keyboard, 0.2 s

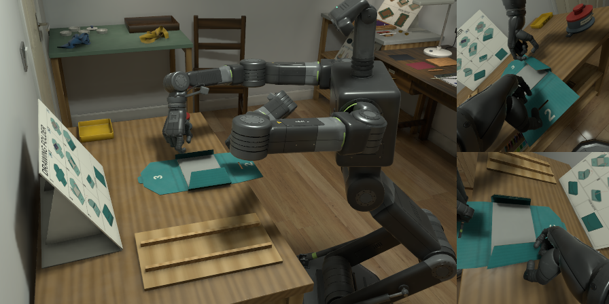R -124 739 1313, 26 96 13, -27 20 -94, 18, tips 16 24 106, 17 69 107, 6 44 74, -10 40 66, -22 39 60. L 63 732 1271, -4 100 9, 100 4 2, 18, tips 17 -24 106, 17 -70 107, 6 -44 74, -10 -40 66, -22 -39 60. Base. Camera 783, 1 50 87, 100 -2 0

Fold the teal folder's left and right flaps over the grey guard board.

R> d3 f17 s8 L> d19 f27 w18 k4 q2 j1
